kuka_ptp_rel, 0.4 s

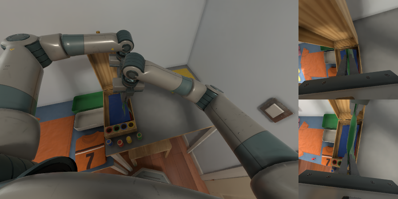R joints 65 -3 -69 107 59 -98 73, 471 209 200, 12 33 -94, 43 -87 -25, 6. L joints 89 40 -94 103 -107 100 -93, 640 293 200, 13 33 -94, 43 -87 -25, 9. Torso joints 905. Base. Head 10 52. Camera 131 15 676, 60 11 -79, 17 -98 0

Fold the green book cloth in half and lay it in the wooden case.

R: PTP_REL {A1 -1.88, A2 -3.73, A3 -1.05, A4 -2.33, A5 -2.58, A6 2.45, A7 1.75}
R: GRIP(4.0)
L: PTP_REL {A1 -0.17, A2 3.70, A3 -1.61, A4 2.81, A5 -1.50, A6 1.15, A7 -1.47}
L: GRIP(4.6)
